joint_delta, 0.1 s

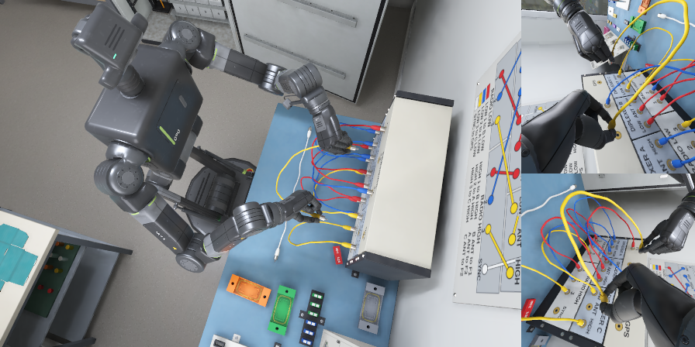R joints 33 23 -15 118 44 -80 -63, 525 -148 256, 76 -11 -64, 14 99 0, 2, tips 14 35 124, 17 58 126, 7 45 63, -10 43 56, -22 41 51. L joints 50 12 -26 107 40 -83 -57, 559 50 318, 76 6 -64, -8 100 0, 2, tips 13 -34 125, 16 -57 126, 7 -45 63, -10 -43 56, -22 -42 51. Torso joints 387. Base. Camera 529 -346 1150, -21 29 -93, 95 29 -12

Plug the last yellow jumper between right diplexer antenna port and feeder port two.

R507496492380556577387498t504517494i501484494m500500501r500499501l501500501 L524515482477540520492498t503482494i503517493m500500501r500500501l500500500
